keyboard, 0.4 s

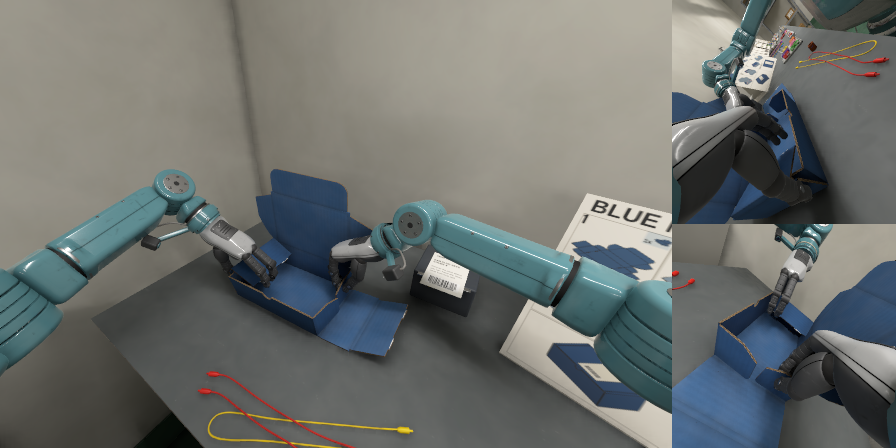R 16 401 408, -12 99 -1, -83 -9 55, 0, tips 13 44 123, 19 54 125, 5 56 124. L -180 390 427, 17 98 9, -93 13 35, 75, tips 15 1 124, 21 -89 126, 4 -89 125. Base. Head 8 31. Camera 1245, 0 52 85, 100 0 0

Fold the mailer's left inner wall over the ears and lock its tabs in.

L> r4 s22 k5 q4 l4 x16 thumb 0 -3 1
